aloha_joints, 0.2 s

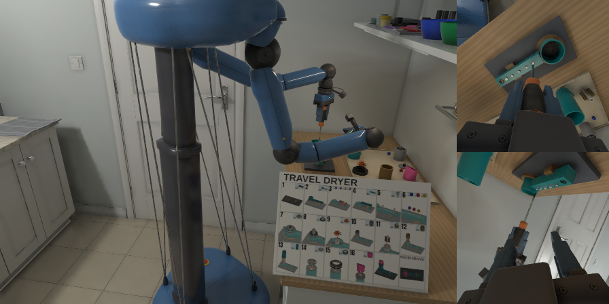R joints 39 10 94 72 -103 68, 512 -297 1021, 47 81 -34, -81 26 -52, 56. L joints -33 56 45 0 -101 119, 622 -130 1035, 0 0 -100, 100 -7 0, 32. Torso joints 738. Base. Camera -721 -939 1547, 61 67 -42, 74 -67 0
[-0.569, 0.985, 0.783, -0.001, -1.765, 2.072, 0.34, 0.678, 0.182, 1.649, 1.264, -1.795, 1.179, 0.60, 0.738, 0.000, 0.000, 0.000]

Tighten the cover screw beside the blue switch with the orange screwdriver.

[-0.568, 0.985, 0.784, -0.001, -1.765, 2.071, 0.00, 0.678, 0.181, 1.650, 1.264, -1.795, 1.179, 0.60, 0.738, 0.000, 0.000, 0.000]
